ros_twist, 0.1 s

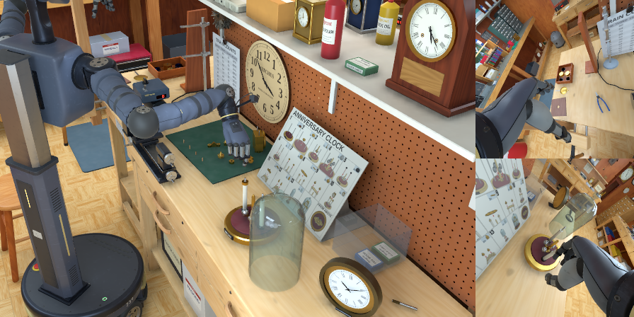R 151 -715 191, 0 -2 -100, -61 -79 2, 21, tips 15 22 124, 15 72 125, 7 43 74, -10 41 66, -21 39 59. L 540 175 457, 0 0 -100, -100 0 0, 96, tips 15 12 123, 21 -106 124, 4 -106 125, -13 -107 122, -28 -104 102. Base. Camera -1114 -1381 1111, 74 40 -54, 48 -88 0

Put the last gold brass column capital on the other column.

right_twist: {linear: {x: 0.174, y: 0.132, z: -0.087}, angular: {x: 0.02, y: 0.02, z: 0.09}}
right_gripper: {position: 0.021}
right_thumb: {thumb_x: 0.000, thumb_y: 0.000, thumb_z: 0.000}
right_index: {index_x: 0.000, index_y: 0.000, index_z: 0.000}
right_middle: {middle_x: 0.000, middle_y: 0.000, middle_z: 0.000}
right_ring: {ring_x: 0.000, ring_y: 0.000, ring_z: 0.000}
right_little: {little_x: 0.000, little_y: 0.000, little_z: 0.000}
left_twist: {linear: {x: 0.000, y: 0.000, z: 0.000}, angular: {x: 0.00, y: 0.00, z: 0.00}}
left_gripper: {position: 0.096}
left_thumb: {thumb_x: 0.000, thumb_y: 0.000, thumb_z: 0.000}
left_index: {index_x: 0.000, index_y: 0.000, index_z: 0.000}
left_middle: {middle_x: 0.000, middle_y: 0.000, middle_z: 0.000}
left_ring: {ring_x: 0.000, ring_y: 0.000, ring_z: 0.000}
left_little: {little_x: 0.000, little_y: 0.000, little_z: 0.000}
cmd_vel: {linear: {x: 0.000, y: 0.000}, angular: {z: 0.00}}
